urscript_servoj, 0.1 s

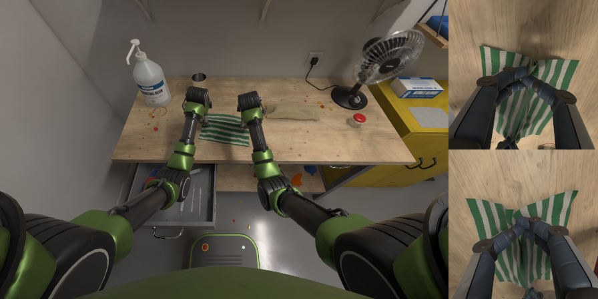R joints -14 27 87 -15 -77 -159, 671 -104 956, 0 0 -100, -99 15 0, 0, tips 0 -6 145, 12 -2 144, -12 6 146. L joints -12 31 81 -6 -72 -172, 700 100 956, 0 0 -100, 100 -6 0, 0, tips 0 7 144, 12 -2 146, -12 -5 144. Torso joints 647. Base. Head 0 58. Camera 104 0 1638, 53 0 -85, 0 -100 0
servoj([-0.2412, 0.4761, 1.5233, -0.2573, -1.3429, -2.7742]) # right
rq_move(255) # right
set_thumb([0.000, -0.006, 0.145]) # right
set_index([0.012, -0.002, 0.144]) # right
set_middle([-0.012, 0.006, 0.146]) # right
servoj([-0.2103, 0.5465, 1.4075, -0.0993, -1.2616, -3.0005]) # left
rq_move(255) # left
set_thumb([0.000, 0.007, 0.144]) # left
set_index([0.012, -0.002, 0.146]) # left
set_middle([-0.012, -0.005, 0.144]) # left
set_torso([0.647])
set_base([0.000, 0.000, 0.0000])
set_head([0.0008, 1.0127])

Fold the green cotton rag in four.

servoj([-0.2410, 0.4713, 1.5042, -0.2590, -1.3212, -2.7675]) # right
rq_move(254) # right
set_thumb([0.000, 0.023, 0.125]) # right
set_index([0.012, -0.019, 0.132]) # right
set_middle([-0.012, -0.020, 0.132]) # right
servoj([-0.2097, 0.5423, 1.3951, -0.1005, -1.2454, -2.9989]) # left
set_thumb([0.000, -0.021, 0.125]) # left
set_index([0.012, 0.021, 0.132]) # left
set_middle([-0.012, 0.015, 0.134]) # left
set_base([0.000, 0.000, 0.0005])
